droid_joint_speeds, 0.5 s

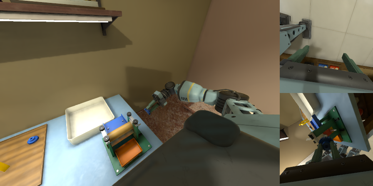R joints 58 70 -61 82 142 -76 12, 424 -348 994, -2 88 -47, -32 -45 -84, 26. L joints -5 15 -28 36 -158 17 -171, 13 323 417, -1 0 -100, 2 100 0, 110. Torso joints 505. Base. Camera 102 -49 1446, 67 -46 -59, -57 -82 0

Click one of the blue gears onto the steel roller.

[-0.41, -0.48, 0.29, -0.73, 0.25, -0.41, -0.90, 1.00, 0.00, 0.00, 0.01, 0.02, -0.01, 0.01, 0.01, 0.00, -0.002, 0.000, 0.000, 0.000]
